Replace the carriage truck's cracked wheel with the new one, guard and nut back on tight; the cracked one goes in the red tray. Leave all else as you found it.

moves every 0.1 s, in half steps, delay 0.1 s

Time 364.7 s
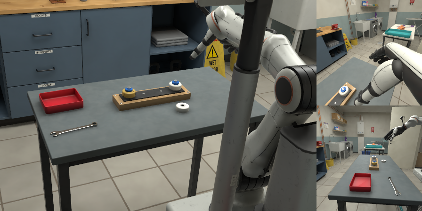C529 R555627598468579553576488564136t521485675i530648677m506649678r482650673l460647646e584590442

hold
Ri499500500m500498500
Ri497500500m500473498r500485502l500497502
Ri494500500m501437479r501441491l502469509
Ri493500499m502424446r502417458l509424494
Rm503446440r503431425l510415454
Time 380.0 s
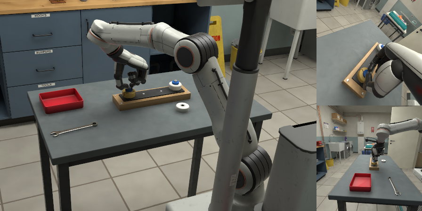C529 R482678606501600500576500565000t524551655i526579656m509561598r486557587l470556579e535599512

R503500499501412503500i501495498m500500496r500501496l500501497
R503500499501408503500t501507497m500500496r499501496l500501497
R503500499501412503500
R503500499501428503500m500501497r499502498l500501498
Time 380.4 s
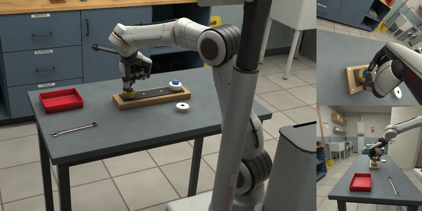C529 R482678606501600499527501596000t524551654i526579656m509561593r486558583l470558575e550589501

R503500499501438503500
R503500499501444503500m500502498r500502498
R503500499501450503500
R503500499501454503500
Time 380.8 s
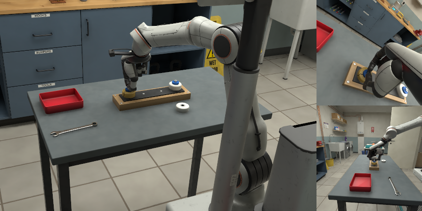C529 R482678607501600499468501595000t524552655i526580656m509563589r486560581l469559573e557586498

R503502499499456502500
R503502499499456502500
R503502499498456504500
R502502501498454504500
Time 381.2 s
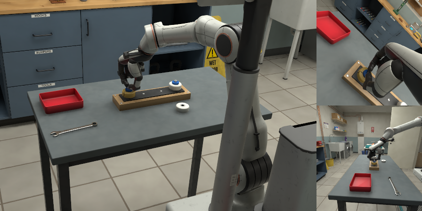C529 R481678607501600500441501581000t524552655i526580656m509564589r486560580l469559573e559586500

R500500500499452502500
R500502500499448502500
R500502500497442501500
R500502500497436501500
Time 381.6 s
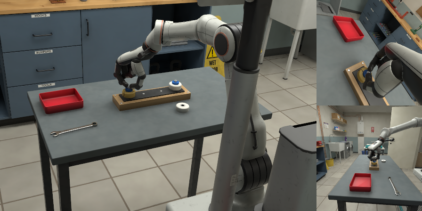C529 R481678607501600501413500550000t524551655i526579656m509564589r486560580l469559573e559588506

R500502500497428501500
R498502499497420501500
R498500499497416501500
R499500497496418500500t501506497i500496498r500501499
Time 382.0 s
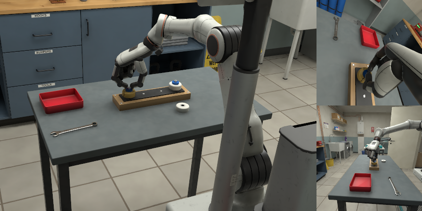C529 R480678607501600501400501499000t524551655i527579656m509564589r486560580l469559573e555595519

R501502498496444500500t500503499i500498499
Rt499500500i501500500r500499500
R503500499496520498500t499499500i500501500r500499500
R504500500498558499500t500498500i500502500
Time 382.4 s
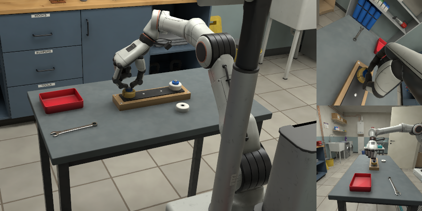C529 R480678607500600501409500458000t525551655i526579656m509564589r486560580l469559573e550605531

R504500500500578500500t500497500i499503500
R505498498502584501500i500503500
R505496498504580502500t500499500
R505494498504574502500i500502500m500498507r500499502l501498505
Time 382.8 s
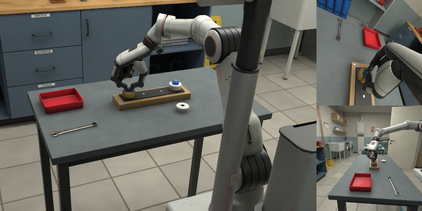C529 R480679607501600498400501509003t524548655i526582656m509564589r486560580l469559573e555594518

R505496498504566502500t500501500m500497510r500498509l500498504
R503496497504558500500m500499512r500500507l501496506
R503496497504552500500i499501501m500500509r500499504l501499507
R502496496503548499500m500500503r500500503
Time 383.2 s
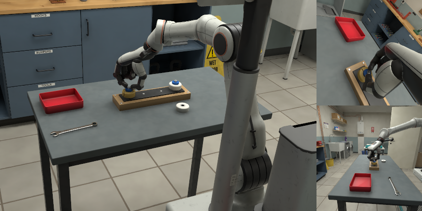C529 R481679607500600498417501556002t524549655i526584656m509561599r486558587l469556578e559588506

R502496496503546499500m500500503l500501504
R502496496503546499500r500500503l500500502
R502496496503544499500r499500503
R502496496503546499500r499500503
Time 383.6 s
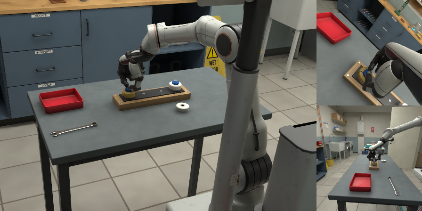C529 R481678607499600498442501582003t524549655i525585657m509561604r486558590l469556584e559586500

R501498498502548496500r500500502
R501498498502550496500
R503496499501556498500r500499501
R503496497503564499500
